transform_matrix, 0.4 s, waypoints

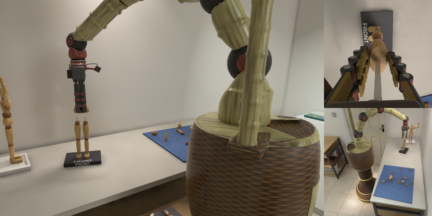R 720 81 1081, -1 -2 -100, 74 -67 0, 35. Base. Camera -144 776 1341, 52 -82 -24, -84 -54 3
matrix: 0.669 0.743 -0.010 0.720 0.743 -0.669 -0.016 0.081 -0.018 0.003 -1.000 1.081; gripper: 0.035
base: 0.000 0.000 0.000

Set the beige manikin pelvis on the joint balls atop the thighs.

matrix: 0.669 0.743 -0.006 0.721 0.743 -0.669 -0.012 0.082 -0.013 0.004 -1.000 1.075; gripper: 0.000
